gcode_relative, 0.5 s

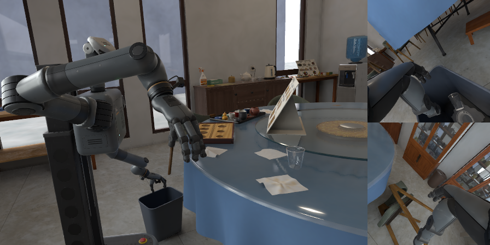R 377 -559 1001, 1 0 -100, 50 -87 1, 96, tips 17 -13 122, 29 106 123, 6 107 125, -18 107 121. L 237 531 350, 14 4 -99, -94 -30 -15, 69, tips 17 -3 124, 27 -89 125, 6 -88 124, -13 -40 64. Base. Camera 343 -1183 1212, 6 97 -23, 99 -8 -7

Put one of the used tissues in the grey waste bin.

T1 G91 G1 X0.1 Y0.3 Z0.0
T2 G91 G1 X6.5 Y-5.9 Z52.0 A0.3 B1.2 C-5.6 S44.6
T2 M100 (thumb) 0.0 -12.2 0.1
T2 M100 (index) -1.4 12.2 0.0
T2 M100 (middle) 0.0 10.8 0.0
T2 M100 (ring) 0.0 0.1 0.9
